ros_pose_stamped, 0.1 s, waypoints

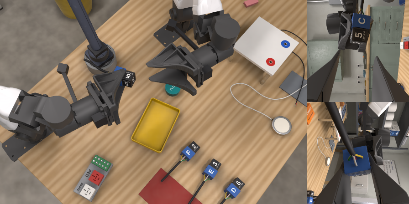R 183 -38 1034, 17 98 -7, -20 11 97, 32. L 221 30 1038, -14 -99 1, 22 -4 -97, 54. Camera 480 -200 1724, -26 24 -93, 65 76 1
right_pose: {position: {x: 0.1831, y: -0.0377, z: 1.0341}, orientation: {x: -0.017, y: 0.733, z: 0.667, w: 0.133}}
right_gripper: {position: 0.0317}
left_pose: {position: {x: 0.2210, y: 0.0298, z: 1.0376}, orientation: {x: 0.129, y: 0.693, z: -0.709, w: 0.029}}
left_gripper: {position: 0.0540}

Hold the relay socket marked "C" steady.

right_pose: {position: {x: 0.1790, y: -0.0357, z: 1.0399}, orientation: {x: -0.034, y: 0.720, z: 0.681, w: 0.130}}
right_gripper: {position: 0.0218}
left_pose: {position: {x: 0.2145, y: 0.0268, z: 1.0382}, orientation: {x: 0.129, y: 0.693, z: -0.709, w: 0.029}}
